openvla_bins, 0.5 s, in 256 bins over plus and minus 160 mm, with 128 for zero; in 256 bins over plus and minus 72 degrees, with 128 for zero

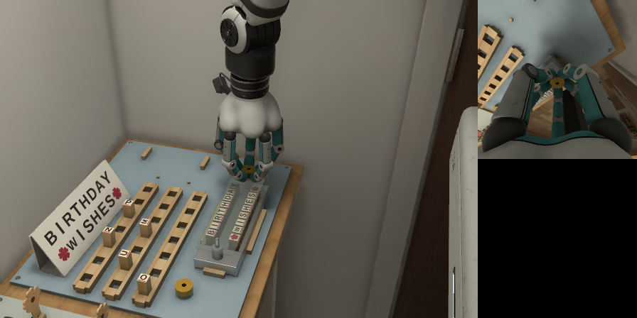R 17 17 925, 0 83 56, 91 23 -34, 19, tips 0 -18 146, 16 -7 146, 11 13 146, -9 15 146, -17 -4 146. Base. Camera 597, 0 -82 -57

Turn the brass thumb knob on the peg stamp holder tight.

128 128 128 129 130 130 7 128 128 128 128 130 128 127 128 127 127 127 128 128 127 127 128 128 128
